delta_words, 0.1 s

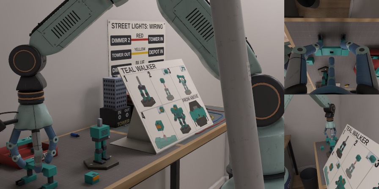R -264 309 802, 1 100 0, -41 0 91, 53, tips 0 -34 147, 29 17 147, -30 17 147. Base. Camera 370, 0 17 98, 100 1 0

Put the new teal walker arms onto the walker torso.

R right 1 down 5 tipaway 0 open 1t500500500i500500500m500500500
